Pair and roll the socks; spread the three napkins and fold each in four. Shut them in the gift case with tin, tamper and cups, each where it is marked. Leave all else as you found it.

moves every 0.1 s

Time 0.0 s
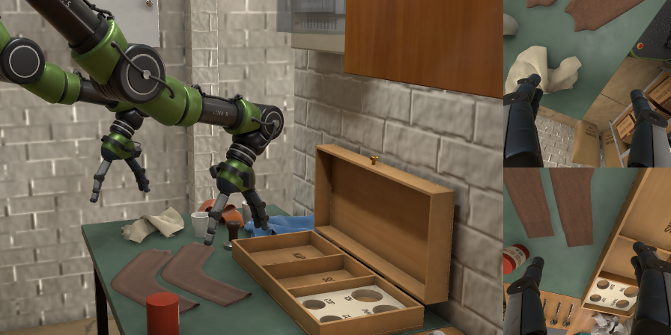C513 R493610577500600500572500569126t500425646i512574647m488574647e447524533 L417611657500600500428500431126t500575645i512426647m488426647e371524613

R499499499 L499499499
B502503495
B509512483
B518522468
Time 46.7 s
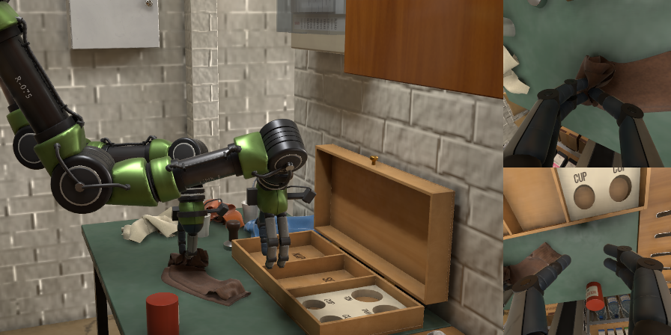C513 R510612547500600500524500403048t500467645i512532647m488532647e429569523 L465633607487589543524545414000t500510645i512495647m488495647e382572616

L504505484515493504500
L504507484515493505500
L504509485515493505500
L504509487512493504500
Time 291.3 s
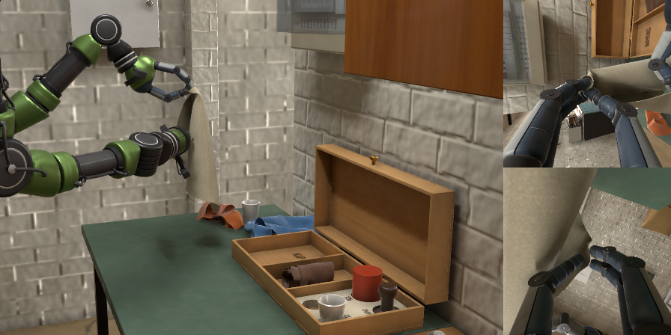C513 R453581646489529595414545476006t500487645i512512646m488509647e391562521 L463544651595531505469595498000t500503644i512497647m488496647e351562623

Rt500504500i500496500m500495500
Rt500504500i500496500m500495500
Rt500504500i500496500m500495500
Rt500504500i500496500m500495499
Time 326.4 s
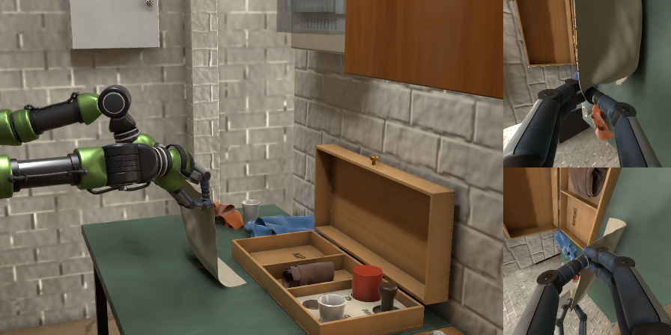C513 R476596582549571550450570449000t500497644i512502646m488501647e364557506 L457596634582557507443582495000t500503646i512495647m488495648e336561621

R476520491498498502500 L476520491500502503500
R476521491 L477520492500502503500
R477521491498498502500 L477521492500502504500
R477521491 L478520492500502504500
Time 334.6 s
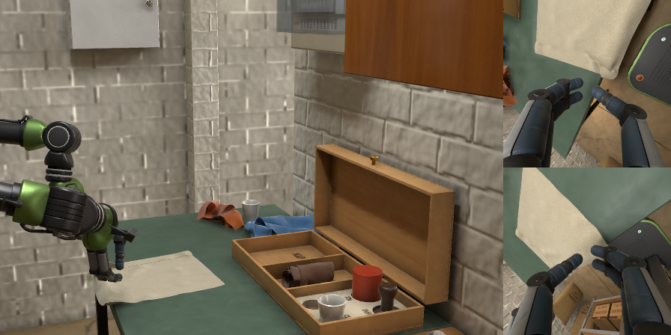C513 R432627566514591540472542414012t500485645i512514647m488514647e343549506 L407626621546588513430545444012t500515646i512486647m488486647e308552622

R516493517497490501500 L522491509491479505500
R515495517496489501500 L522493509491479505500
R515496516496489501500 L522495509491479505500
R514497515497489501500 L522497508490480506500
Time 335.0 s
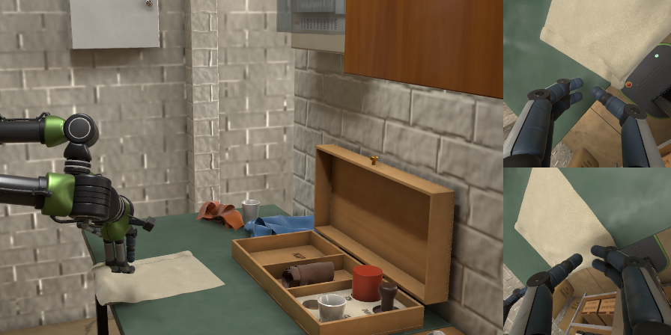C513 R438625571508592537482538409012t500485645i512514647m488514647e352553505 L415624624537592514444534424012t500515646i512486647m488486647e317556619

R513498514498490501500 L521498508489480506500
R512499514498490501500 L522499508489481506500
R511500514498489500500 L522499507488481506500
R510500514499489500500 L523500506487482506500
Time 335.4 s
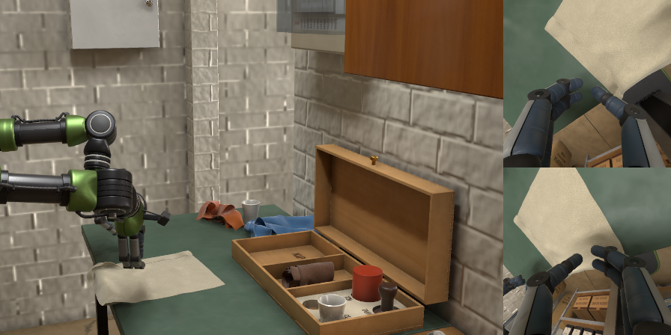C513 R442625576503593536493536407012t500485645i512514647m488514647e361557508 L422623626528596508461519410012t500515646i512486647m488486647e328559618

R510501514499489500500 L523500506487482506500
R510501514499489500500 L524500505487482506500
R511502514499489500500 L525500505487481506500
R510503513499489500500 L526501504487481506500
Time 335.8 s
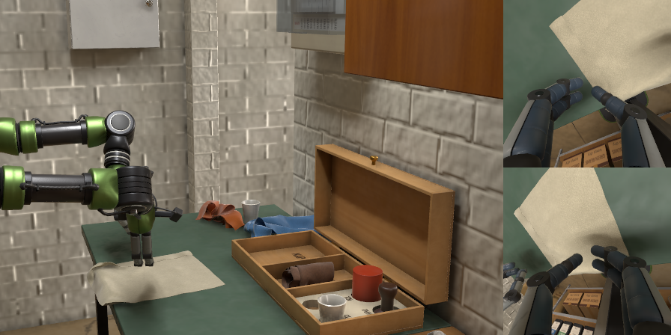C513 R445626581499594535505535406012t500485645i512514647m488514647e369559510 L430624627520598498481502402012t500515646i512486647m488486647e339561619

R510503513498489500500 L527502504487481506500
R510504514498489500500 L528502503487482506500
R510504514498489500500 L528503503487482506500
R510505514499489500500 L529504503488482506500
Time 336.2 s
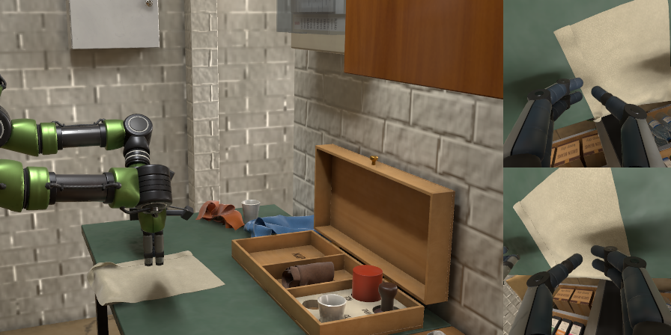C513 R449627586494594532518533407012t500485645i512514647m488514647e378561514 L440625628514598487503486401012t500515646i512486647m488486647e350562622

R509506514499489500500 L529505503488481506500
R509507514499489500500 L530505502487481505500
R508508514499489500500 L529506502487482505500
R507507512499491500500 L525506501489485505500
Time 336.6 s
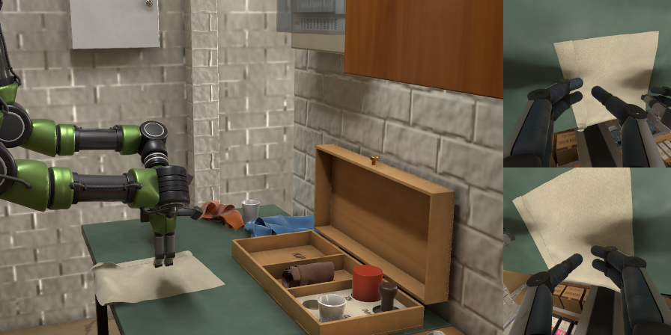C513 R452630590490595530529532410012t500485645i512514647m488514647e387562518 L450627629511596475525473407012t500515646i512486647m488486647e360562626

R505506509499493500500 L520505501492488504500
R503503505 L512502500
L505500500498496500500
hold
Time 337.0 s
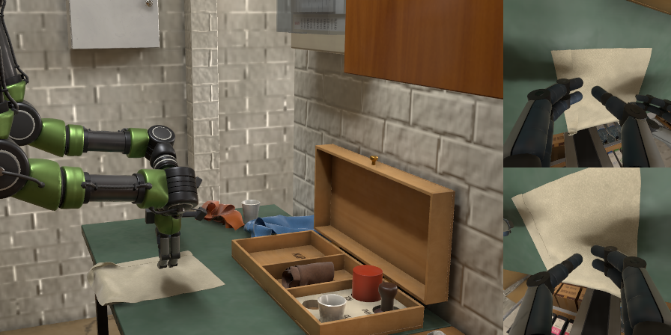C513 R453631592489595529534531411012t500485645i512514647m488514647e392562520 L454628629511595471534469411012t500515646i512486647m488486647e365561628

hold
hold
R500500500
R503500501 L499501500
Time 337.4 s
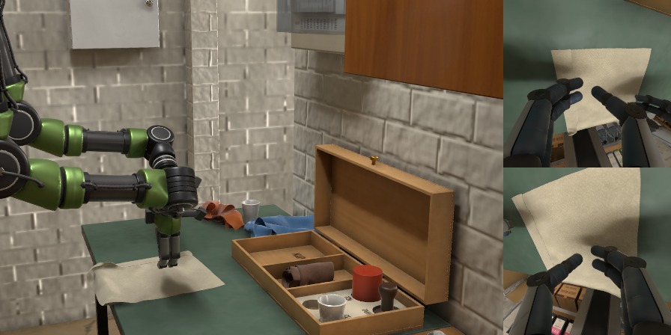C513 R453631592489595529534531411012t500485645i512514647m488514647e392562521 L454628629511595471534469411012t500515646i512486647m488486647e364561628

R507500502 L499502500500499500500
R513501504 L498504499
R519503505 L497507499500497500500
R524506507 L497511498500497500500
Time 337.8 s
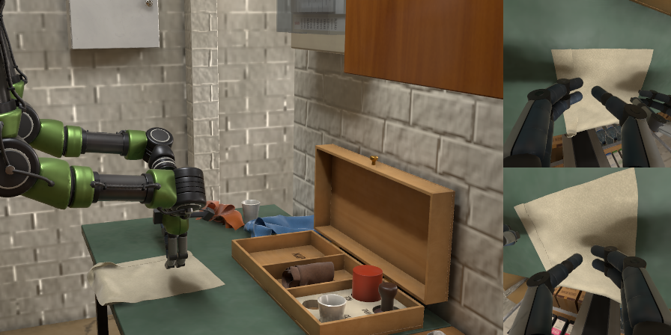C513 R458632594489595529534531411012t500485645i512514647m488514647e396562523 L454630629512595471536469412012t500515646i512486647m488486647e364561628

R526509507 L497515499500496500500
R523513506 L498519499500495500500
R519518505500500499500 L498523499500495500500
R512520503 L498523499
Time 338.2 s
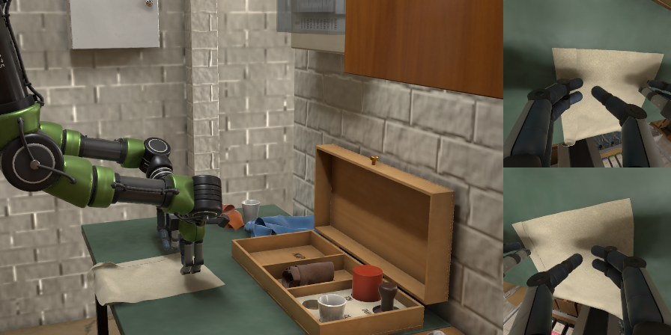C513 R466637596489595529534531411012t500485645i512514647m488514647e405561527 L453637629513595471540468414012t500515646i512486647m488486647e363561628

R506519502 L499520499
R503514501 L500513500
R503508501 L502507501
R505503501 L507502502
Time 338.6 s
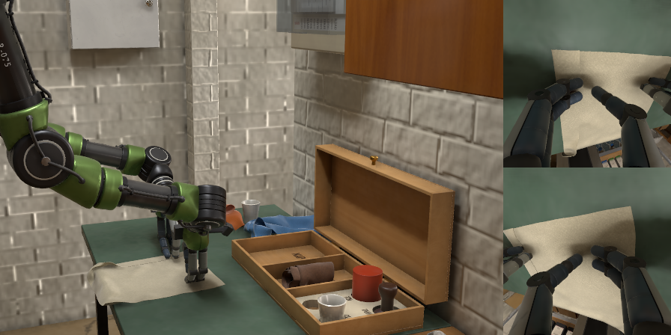C513 R468642597489595529534531411012t500485645i512513646m488514646e409560529 L454641629513595471541468414012t500515646i512486647m488486647e365561629

R508501502 L512500504
R512500503 L516500505
R515500504 L519500506500499500500
R515500504 L520499506
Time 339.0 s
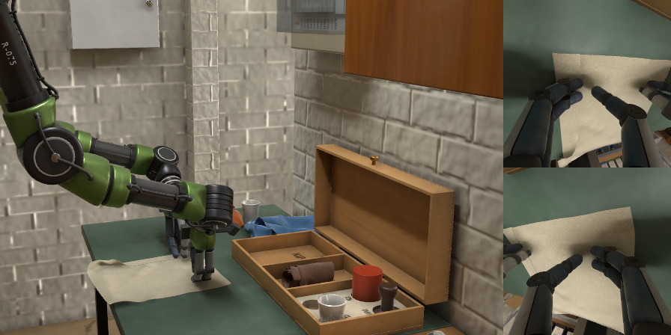C513 R472642598489595529534531411011t500485645i512513646m488513646e413559531 L459641631513595471541468415011t500515646i512486646m488487647e371559631

R514500504 L519499506m500499500
R511500503i500502501 L516499505
R509500503m500502501 L512499504
R505500502i500503501 L507500504
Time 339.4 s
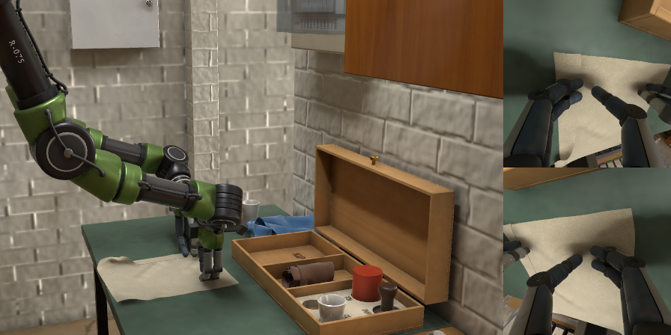C513 R476642599489595529534531411011t500485645i512513646m488513646e417557533 L465641632513595471542468415012t500515646i512486646m488486646e377558633

L503499505
Rm500503501 L498500507
Ri500503501 L495500510
L493500513
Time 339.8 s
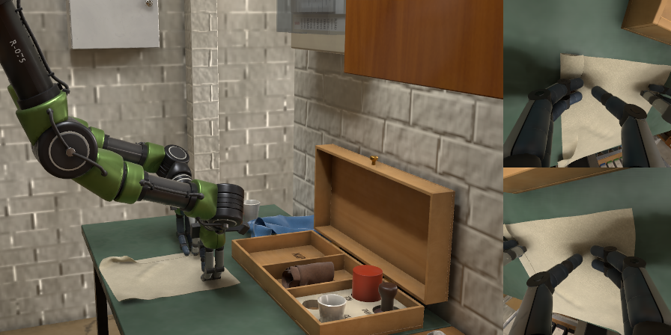C513 R476642599489595529534531411011t500485645i512513646m488513646e418557533 L465641635514595471542468415012t500515646i512486646m488486646e378557634

Ri500503501 L492500516
L492500517
Ri500504501 L492500518
L492500517
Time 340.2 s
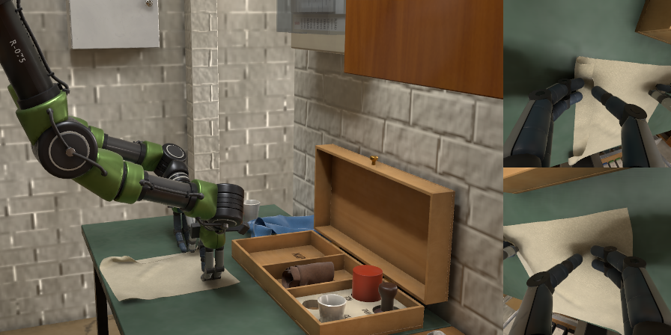C513 R476642599489595529534531411012t500485645i512513646m488513646e418557533 L462642641514595471542468415011t500515646i512487646m488486646e378557636

L492500517i500498501
Rm500503502 L493499515
L494499513
L495499510
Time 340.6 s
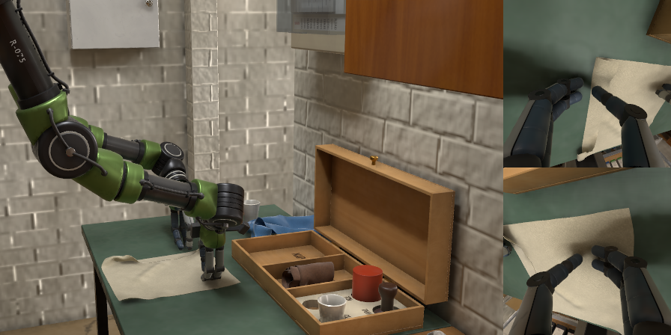C513 R476642599489595529534531411012t500485645i512515646m488514647e418557533 L460642646514595471542468415012t500515646i512486647m488486646e377557638

L496500508
R499501499m500504501 L497497505
Ri500502502 L496492504
L494485501
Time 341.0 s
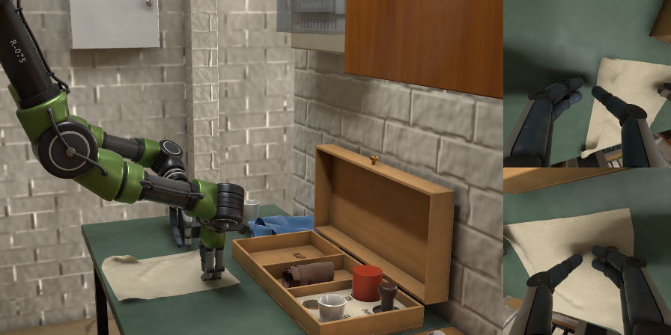C513 R477642599489595529534531411012t500485645i512514647m488514647e418557533 L459640648514595471542468415012t500515646i512486647m488486646e377557639

L492479499
Ri500503501 L492479497
L494485498
hold
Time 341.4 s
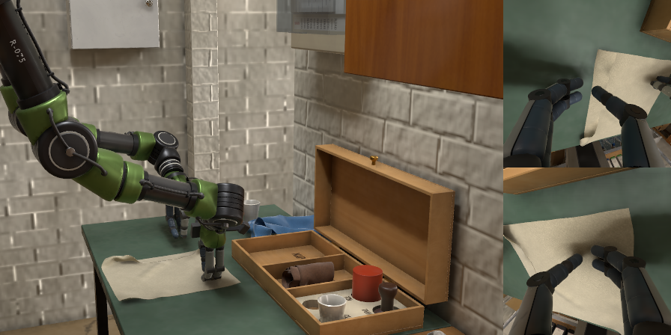C513 R477642599489595529534531411012t500485645i512514647m488514647e418557533 L457634648514595472542469415012t500515646i512486647m488486646e372558636

hold
hold
hold
R497493499t500492500i500512500m500512500 L502496499501500500500t500508499i500492499m500492500
R494484499t500484500i500523500m500523500 L506492499502500501500t500514499i500486499m500486500
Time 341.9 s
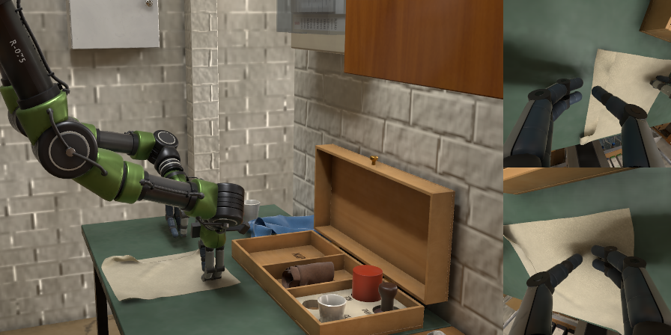C513 R476641599489595529534531411016t500483646i512516647m488516647e418557533 L457634648513595472542469415015t500517646i512485647m488485646e372559636

R487474500499500500500i500521499m500521499 L510488498505500502500t500513500i500487500
R478468501498500499500i500509500m500508500 L514486497508501503500
R467471502496500499500i500499500m500499500 L514487496510501504500
R459477502496500498500i500496500m500496500 L512490495510501505500i500499500
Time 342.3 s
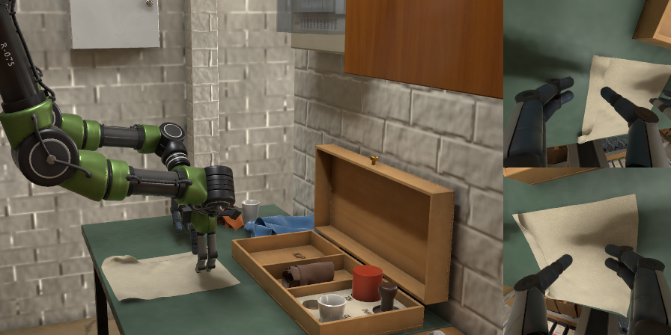C513 R471632599490596526534528410047t500469646i512533647m488533647e408560529 L461630647510597479542477412040t500529646i512472647m488472646e374558635

R454483503495500498500 L510493495510501505500
R452487504496500498500 L509495495509500504500
R451490506496500499500m500499500 L509496495509500504500
R450493507496500499500 L508497495509500504500
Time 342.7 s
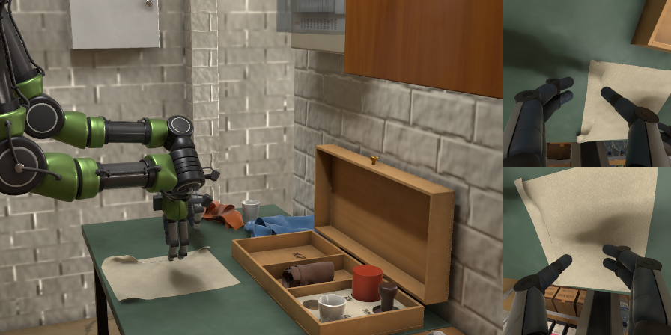C513 R455627601492597521534522409045t500469646i512531647m488531647e396562524 L464628646505599490543489410040t500529646i512472647m488472646e376558634

R451495509495500498500 L508498494511501505500
R451497511494499498500 L508499493512501505500
R452499514494500498500 L508500492515501507500
R453500516494500498500 L508502491517501508500
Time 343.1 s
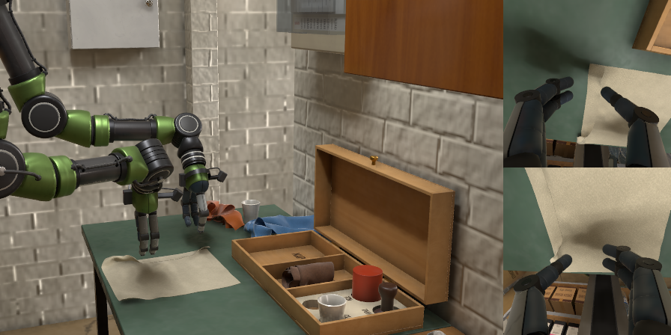C513 R439626604495599514535515408044t500469646i512531647m488530647e389562518 L467628644498600504542504409040t500529646i512472647m488472646e380557632

R454502519494500498500 L509504491519502508500
R455503521494500498500 L509505491520502508500
R456506523493500497500 L508508490520502509500
R459508525493500497500 L508509490520501508500
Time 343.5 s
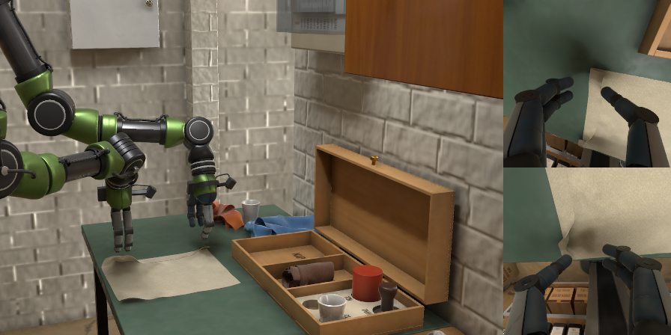C513 R424627611498600506535506407044t500469646i512531647m488530647e388562517 L470630642488596526538529412040t500529646i512472647m488472646e386555629

R466509523494500498500 L506509491517501507500
R475508519496500499500 L504507493513501505500
R485505512 L502504496508501503500
hold
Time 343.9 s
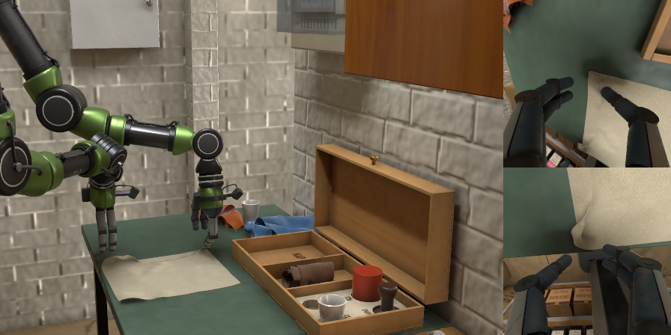C513 R414630618500600500535500406044t500469646i512531647m488530647e390562522 L472633640482589542535546418040t500529646i512472647m488472646e392552625

hold
L499499499
hold
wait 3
R499500499 L498498500
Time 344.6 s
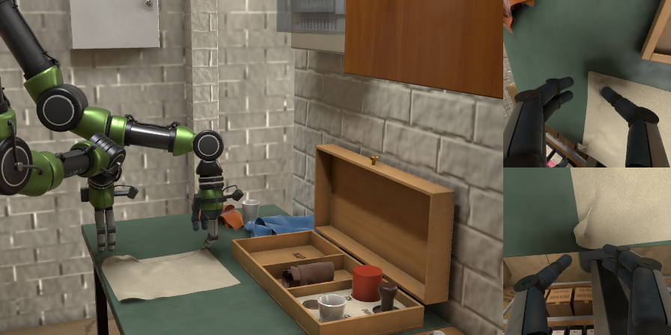C513 R414631619500600500535500406044t500469646i512531647m488530647e390562522 L472633640482588543534547418040t500529646i512472647m488472646e393552625

hold
hold
R499499499
hold
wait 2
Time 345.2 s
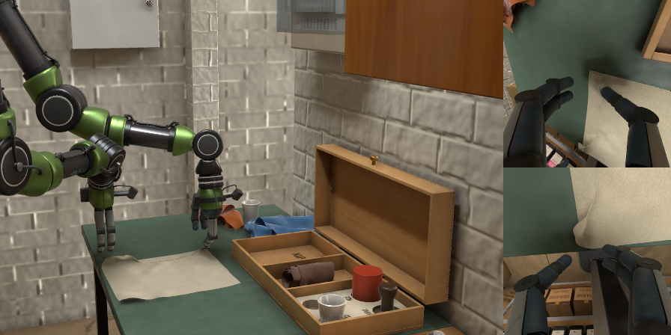C513 R414631618500600500535500406044t500469646i512531647m488530647e390562522 L471633640482588543534547418040t500529646i512472647m488472646e392552625

R503500501
R507500502 L499500499
R513500504 L499502499
R517501505 L499503499
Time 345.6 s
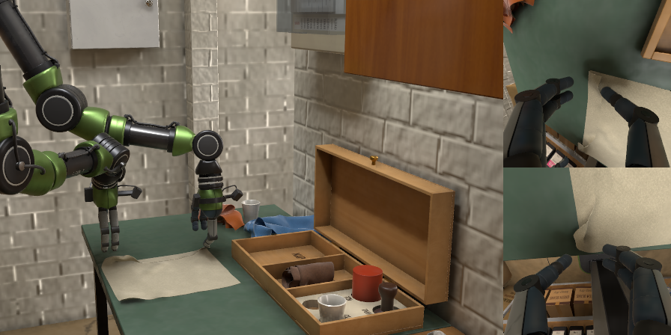C513 R417631619500600500536500407044t500469646i512531647m488530647e391562523 L471633640482588543534547418040t500529646i512472647m488472646e392552625

R519502505 L500504500
R521502505 L500505500
R520504505 L499507500
R520506504 L498508500
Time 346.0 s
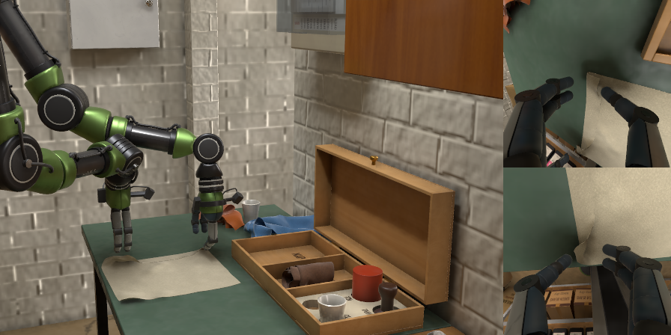C513 R424632621500600500535500406044t500469646i512531647m488530647e393562527 L472635640482588543534547419040t500529646i512472647m488472646e393552625

R517510504 L498509501
R513514503 L497509503
R508518502 L496507507
R504520500 L494505510
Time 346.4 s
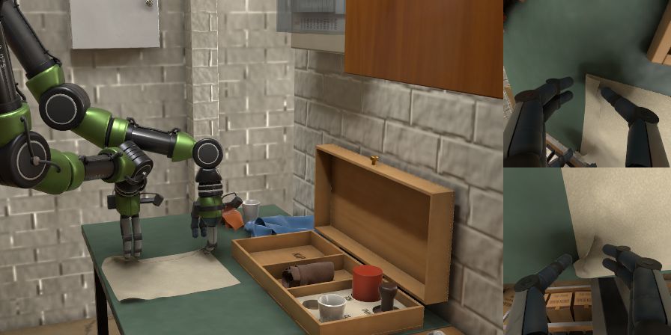C513 R428637622500600500536500407044t500469646i512531647m488530647e396561531 L471638641482588543534547418040t500529646i512472647m488472646e394551625

R501518500 L493503511
R499514500 L494501511
R499508500
hold
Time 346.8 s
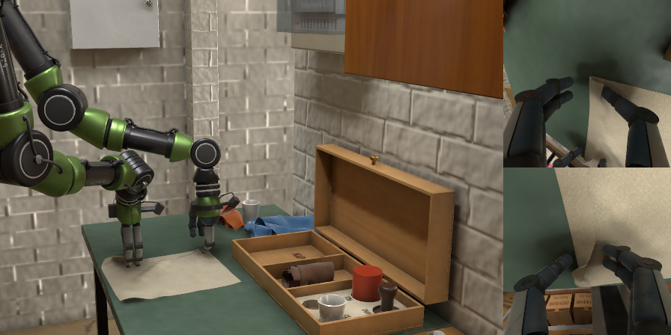C513 R428642622500600500535500407044t500469646i512531647m488530647e396561532 L469639645482589543534546418040t500529646i512472647m488472646e392552627

hold
hold
Rt500504500i500496500m500496500 L499499500498500499500t500495500i500504500m500504500
R499500499t500505500i500495500m500495500 L499499501496500498500i500505500m500505500
Rt500505500i500495500m500495500 L499500501494500498500t500495500i500505500
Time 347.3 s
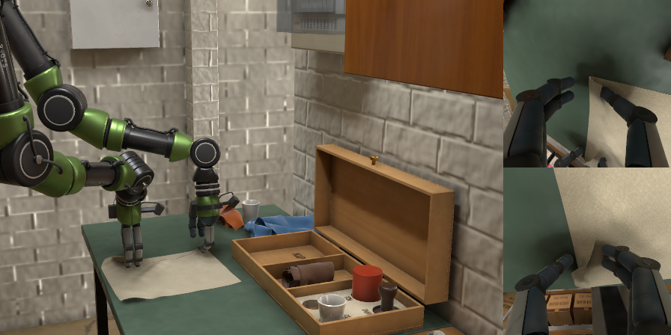C513 R429642622500600500535500406039t500471646i512528647m488528647e396561532 L469639645482589541535545418034t500526646i512475647m488475646e392552627

Rt500505500i500495500m500495500 L499500501493500497500t500495500i500505500m500505500
R499499499t500505500i500495500m500495500 L499501500493500497500t500495500i500505500m500505500
Rt500505500i500495500m500495500 L499502500493500496500t500495500i500505500
Rt500505500i500495500m500495500 L499502499493500497500t500495500i500505500m500505500
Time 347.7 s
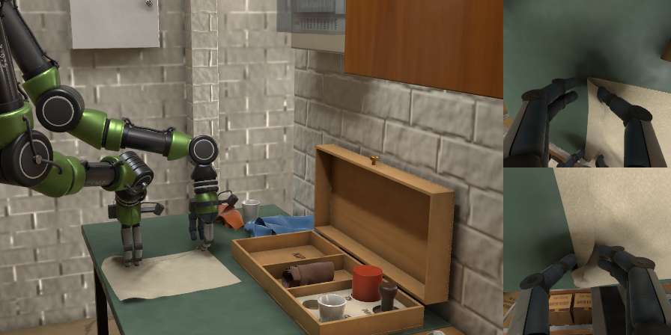C513 R428642622500600500535500406028t500477646i512522647m488522647e396561532 L469640645486593534536537414023t500520646i512480647m488480646e390553629

Rt500505500i500495500m500495500 L499501499493500497500t500495500i500505500m500505500
Rt500505500i500495500m500495500 L500500499495500498500t500495500i500505500
Rt500505500i500495500m500495500 L500501499496500498500t500495500i500505500m500505500
Rt500505500i500495500m500495500 L500501497t500495500i500505500m500505500
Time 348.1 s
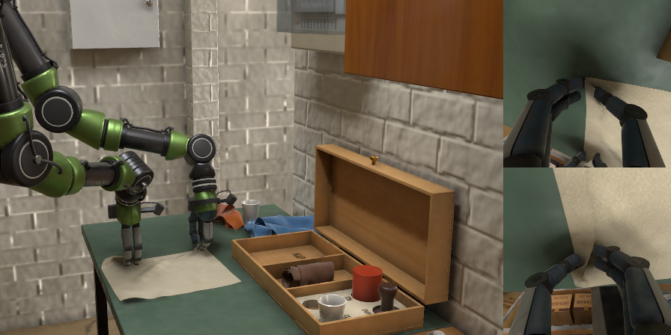C513 R428642622500600500535500406016t500483646i512517647m488516647e396561532 L469640645488595527537530412012t500515646i512486647m488485646e389553630

Rt500505500i500495500m500495500 L500500497t500495500i500505500m500505500
Rt500505500i500495500m500495500 L500500496t500495500i500505500m500505500
Rt500505500i500495500m500495500 Lt500495500i500505500m500505500
Rt500505500i500494500m500495500 L501499497501500500500t500495500i500505500m500505500
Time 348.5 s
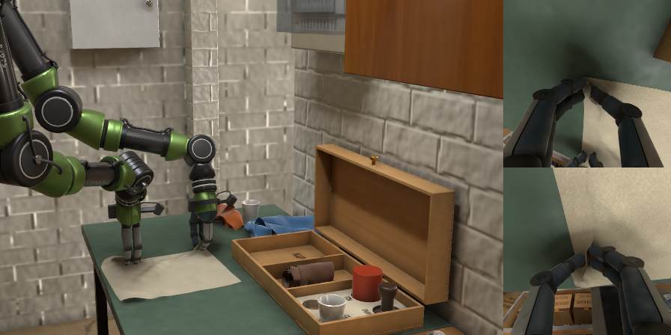C513 R428642622500600500535500406005t500489646i512511647m488511647e396561532 L470641644489596526537529412001t500509646i512491647m488490647e389553630

Rt500505500i500494500m500494500 L501499497502500501500t500495500i500505500m500505500
Rt500505500i500494500m500494500 Lt500495500i500506500m500505500
Rt500506500i500494500m500494500 Lt500495500i500506500m500506500
Rt500502499i500492499m500493499 Lt500497499i500506499m500506499
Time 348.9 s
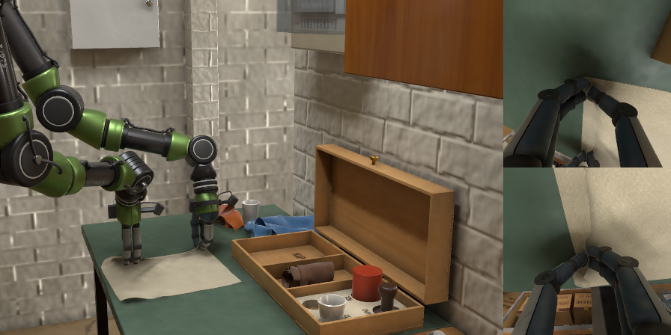C513 R428642622500600500535500406000t500491647i512508648m488507648e396561532 L470641643488595528537530412000t500506647i512494648m488494648e390553629

Rt500508497i500493497m500493497 Lt500491496i500508496m500506497
Rt500518491i500485493m500485493 Lt500481490i500515492m500514493
Rt500527485i500479489m500479489 Lt500473484i500521488m500520489
Rt500529483i500477488m500477488 Lt500472483i500522488m500521489
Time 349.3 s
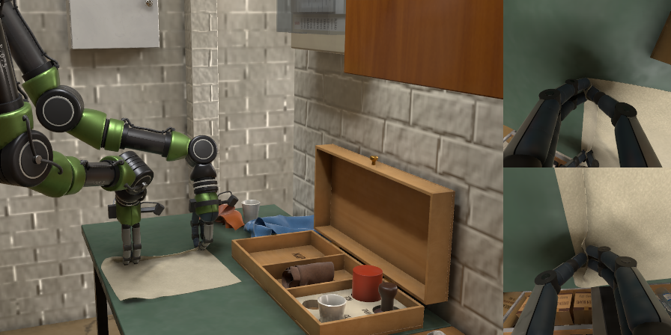C513 R428642622500600500535500406000t500495646i512505647m488505648e396561532 L470641643488595528537531412000t500505646i512496648m488496647e390553629

Rt500525485
Rm500480489 Lt500474484
hold
R499498500 L499498500
R499494500 L499494500498500499500
R499489500 L499489500495500498500
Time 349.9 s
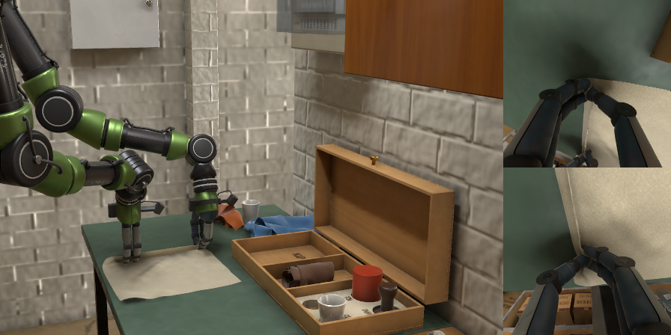C513 R428641622500600500535500406000t500495645i512504647m488504647e396561532 L470640643488596527537529412000t500504646i512496647m488496647e390553629

R499482500 L499483500493500496500
R498477501 L499478500490500495500
R498475501499500499500 L499476500489500495500
R499475500498500499500 L500474501488500495500
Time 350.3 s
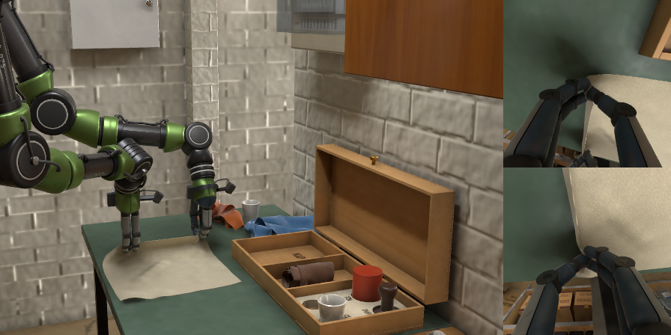C513 R428634623500600500535500406000t500495645i512504647m488504647e395561531 L470633643493599516538517409000t500504646i512496647m488496647e385555631

R500474500497500499500 L501474500488500495500
R500474500 L501474500487500495500
R501474499497500499500 L501474499487500494500
R501476499 L501476499487500495500
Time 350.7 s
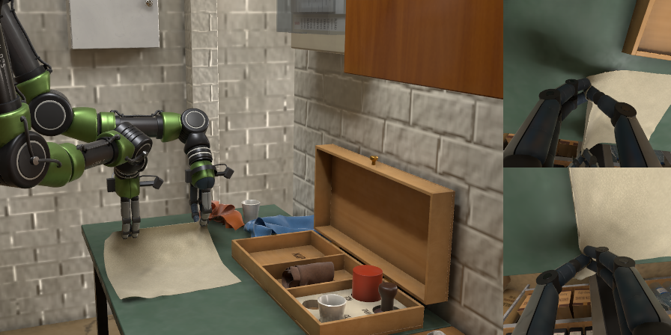C513 R429625623501600497535497407000t500495645i512504647m488504647e395561531 L471624643500600501539501408000t500504646i512496647m488496647e383556632

R501480499498500499500 L501480498489500495500
R500486499 L501485498492500497500
R500492499 L500491499
L500495499498500499500
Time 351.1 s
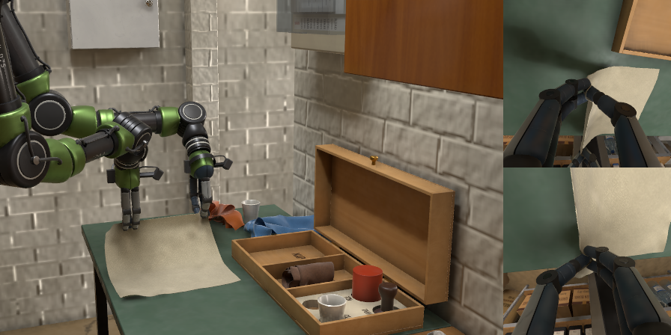C513 R429621622502600495535495407000t500495645i512504647m488504647e395561531 L471620642503600492539491408000t500504646i512496647m488496647e382556634

R499498499
hold
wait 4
R499499499e501503501 Le501503500
Re501508501 Le501508500
